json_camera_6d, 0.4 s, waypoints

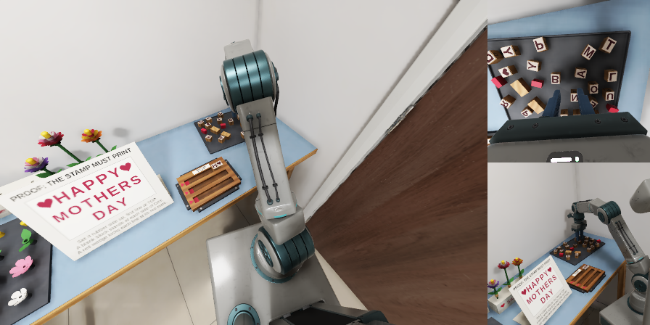R -28 -233 765, -1 62 78, 87 -39 32, 32. Camera 530, 0 -62 -79
{"arm": {"position": [-0.028, -0.233, 0.765], "rotation": [-0.502, -0.680, 0.535, 0.865, -0.387, 0.320], "gripper": 0.032}}

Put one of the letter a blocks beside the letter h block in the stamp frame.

{"arm": {"position": [-0.017, -0.255, 0.800], "rotation": [-0.292, -0.753, 0.589, 0.956, -0.223, 0.189], "gripper": 0.032}}
